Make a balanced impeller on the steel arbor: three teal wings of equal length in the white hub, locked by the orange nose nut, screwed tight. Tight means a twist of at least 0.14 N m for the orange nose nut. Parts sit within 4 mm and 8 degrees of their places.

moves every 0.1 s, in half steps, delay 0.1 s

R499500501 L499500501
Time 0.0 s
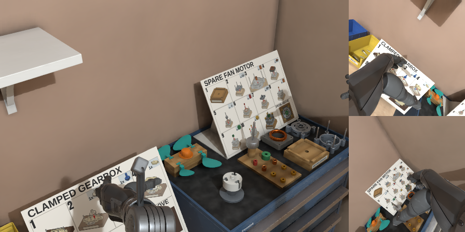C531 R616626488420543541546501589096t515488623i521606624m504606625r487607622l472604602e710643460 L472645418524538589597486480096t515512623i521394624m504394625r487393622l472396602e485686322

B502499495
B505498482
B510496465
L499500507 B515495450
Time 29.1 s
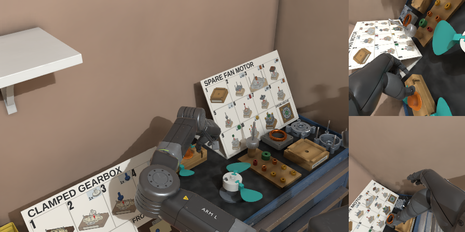C531 R651627495439543566574501568096t515488623i521606624m504606625r487607622l472604602e730643437 L519697522478593530421501439020t515478625i515428626m506456574r490460566l479461560e486655421

L459506568500498503500
L467506554500498503500
L476508538
L484504520
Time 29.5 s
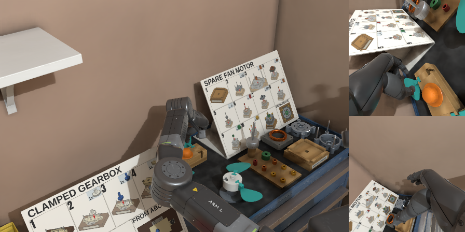C531 R651627495439543566574501568096t515488623i521606624m504606625r487607622l472604602e730643437 L511699536477593528421499438020t515478625i515428626m506456574r490460566l479461560e494660434

hold
hold
hold
hold
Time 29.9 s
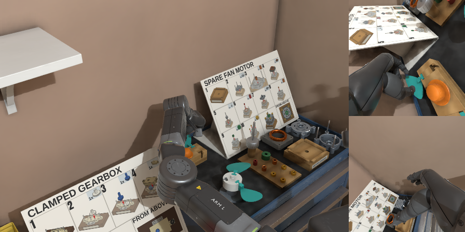C531 R651627495439543566574501568096t515488623i521606624m504606625r487607622l472604602e730643437 L509700539477593529421499438020t515478625i515428626m506456574r490460566l479461560e496661436

L499508499t500497500i500504500
L497516497t500496499i500504499e497500497
L497522497503502500500t501491498i501509498m500500498r500500498l500499498
L497522497t500498500i500502500m499500500r500499500l500499500
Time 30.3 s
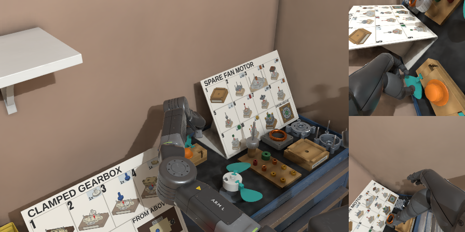C531 R651627495439543566574501568096t515488623i521606624m504606625r487607622l472604602e730643437 L509702539476593529422499438017t515476624i515431626m506456574r490460566l479461560e496661436

L497524497t500496499i500504499m500500499r500500499l500500499
L499522499t499503501i499497501m500500501r500500501l500501501
L499520499
L500516497t500503501m500500501l500500501
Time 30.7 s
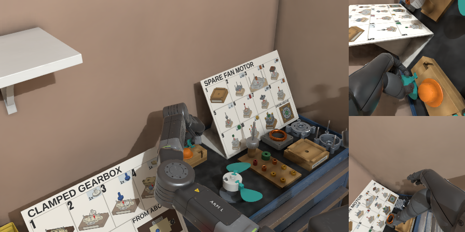C531 R651627495439543566574501568096t515488623i521606624m504606625r487607622l472604602e730643437 L509707539477592530421500439010t515471623i516435625m506457573r490460565l479461559e495664435

L500508497
hold
L499498499
hold
hold
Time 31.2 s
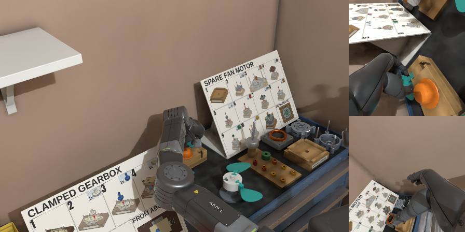C531 R651627495439543566574501568096t515488623i521606624m504606625r487607622l472604602e730643437 L509709539477592530421500439015t515474624i515432625m506457574r490460566l479461560e494665435

Lt500494500i500505500
hold
L500500500i500505500
Lt500496500i500506500
Lt500496500
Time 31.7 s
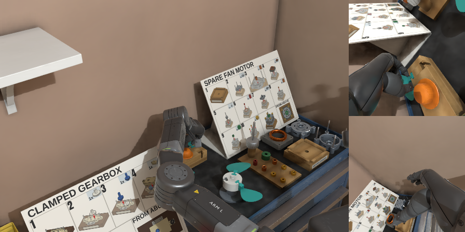C531 R651627495439543566574501568096t515488623i521606624m504606625r487607622l472604602e730643437 L509709539477592530421500439007t515469624i515437626m506457574r490460566l479461560e494665435

Lt500496500i501506500
Lt500495500i501506500
Lt500498499i501503499
L498498496t500494498i501507498m500500499r500500499l500500499
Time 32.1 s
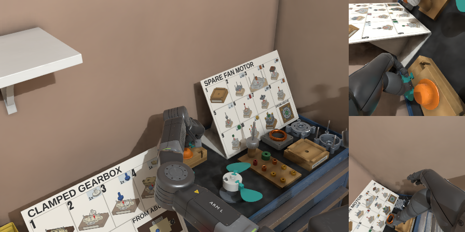C531 R651627495439543566574501568096t515488623i521606624m504606625r487607622l472604602e730643437 L509709539477592530421500439002t515466625i516441627m506457574r490460566l479461560e495665435

Lt501489496i502511496m500500497r500500497l501500497
L499490499t501488496i502512496
L499478499t501487496i502513495m500500497r500500497
L500458497m500500497r500500497l501500497
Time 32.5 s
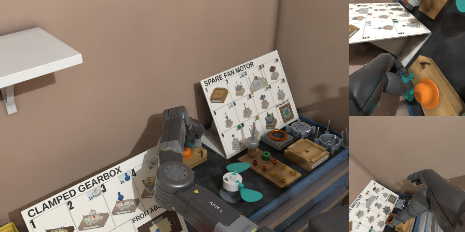C531 R651627495439543566574501568096t515488623i521606624m504606625r487607622l472604602e730643437 L509708539477593530421500439001t515465624i516442626m506456571r490460563l479461557e494665435

L500444497m500500497
L504432490500496500500m500500497r500500497e502462491
L510428474501486501500i502512496m500500497r500500497l500500498e489448471
L515440454501474501500e476440453
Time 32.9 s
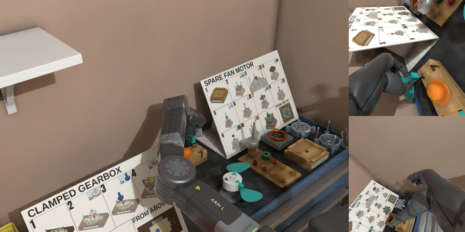C531 R651627495439543566574501568096t515488623i521606624m504606625r487607622l472604602e730643437 L509697538476592530422500437001t515465624i516442626m506456568r491460560l480461555e495660435

L523468437500466503500m500500497r500499497l500500498
L527490430500462503500
L530498427501460501500t502488496m500500497l500499499
L530498429501460501500
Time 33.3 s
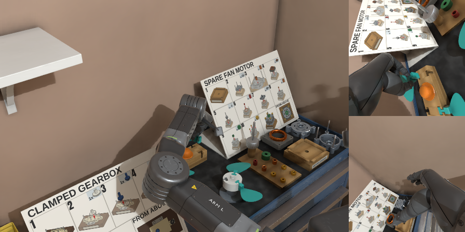C531 R651627495439543566574501568096t515488623i521606624m504606625r487607622l472604602e730643437 L514691525467591524440499420001t515465624i516442626m506456565r491459557l479461552e490648424

L530498429500460503500m500499498r499499499l500499499e503448462
L530500429500460503500e510448468
L528500428500458503500
L530500429500458503500r500498499l500499499
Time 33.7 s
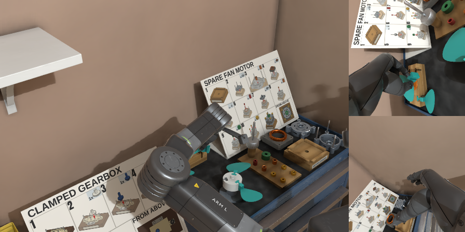C531 R651627495439543566574501568096t515488623i521606624m504606625r487607622l472604602e730643437 L520691510460590514465499406001t516465624i516442626m506455563r490459556l479460551e490638415

L528498431500460503500
L528498431500460503500
L527498430500460503500e528464499
L527502432497462503500e531462502
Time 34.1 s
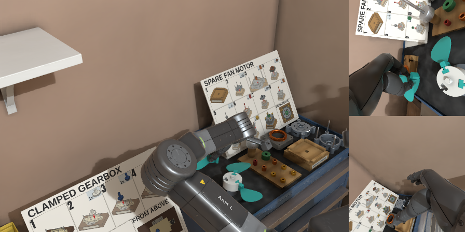C531 R651627495439543566574501568096t515488623i521606624m504606625r487607622l472604602e730643437 L526691495455589503492500400001t516465624i516442626m506455563r490457556l478459551e493631412

L526506437499468501500e527470503
L519516453499478501500e519484506
L509524473e510496510
L500524492
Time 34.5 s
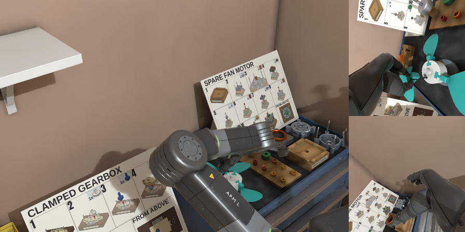C531 R652627495439543566574501568096t515488623i521606624m504606625r487607622l472604602e730643437 L530693484454589495512500401001t516465624i516442626m506455563r490457556l478459551e498625412

L499512499
hold
hold
hold
L497502500503500500500
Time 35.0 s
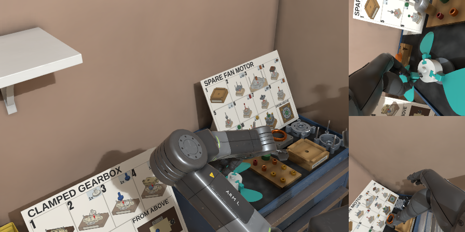C531 R651627495439543566574501568096t515488623i521606624m504606625r487607622l472604602e730643437 L531695483454589494512499401001t516465624i516442626m506455563r490457556l478459551e498625413

L499506499510500498500
L500508497511502497500
L501508499507502498500
L500508500
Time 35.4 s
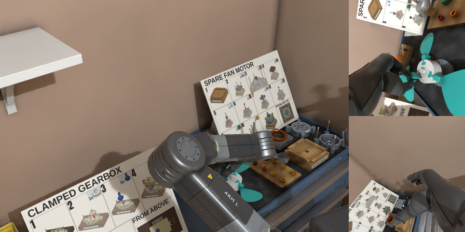C531 R651627495439543566574501568096t515488623i521606624m504606625r487607622l472604602e730643437 L531697483455589499511505401001t516465624i516442626m506455563r490457556l478459551e497626413

L499508501
L499508501
L499508499
L499508499500500497500
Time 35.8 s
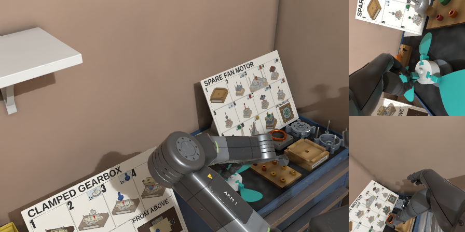C531 R651627495439543566574501568096t515488623i521606624m504606625r487607622l472604602e730643437 L531698483455589500511505401001t516465624i516442626m506455563r490457556l478459551e497627413

L499510499500500494500
L497510500501500493500
L497510500501500493500
L497510500503500494500
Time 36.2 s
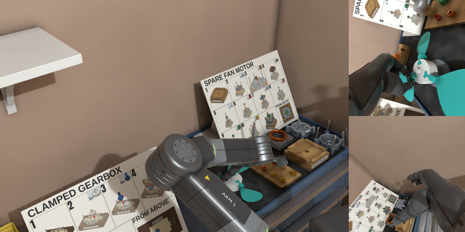C531 R651627495439543566574501568096t515488623i521606624m504606625r487607622l472604602e730643437 L531700483458591500512505401001t515465624i516442626m506455563r490457556l478459551e495628413

L497512500501500496500t503489497i502513495
L497512500501500496500
L497510500501500496500
L499506499500500497500
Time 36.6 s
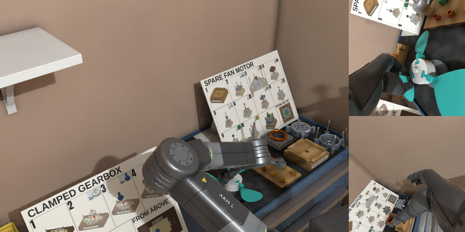C531 R651627495439543566574501568096t515488623i521606624m504606625r487607622l472604602e730643437 L531703483461592501512506401001t516465624i517442625m506455563r490457556l478459551e493631413

L499504499
hold
hold
Lt501490497i501510497
